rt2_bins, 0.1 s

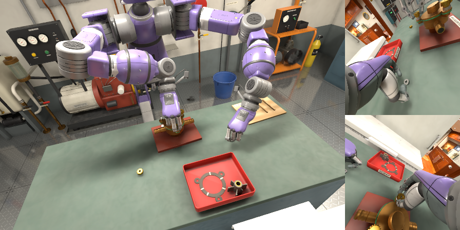R 464 6 113, 0 1 -100, 98 -20 0, 15, tips 16 31 124, 25 61 126, 5 61 125, -10 40 60. L 537 226 22, 0 0 -100, -50 87 0, 15, tips 17 -25 107, 17 -68 107, 7 -43 75, -10 -40 66. Base. Camera 952 -94 607, -74 14 -66, 28 95 -12

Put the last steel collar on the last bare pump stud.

0 128 128 128 127 130 85 254 128 128 128 128 128 128 128 128 128 128 128 128 128 128 128 128 128 128 213 128 128 128 128 128 128 128 128 128 128 128 128 128 128 128
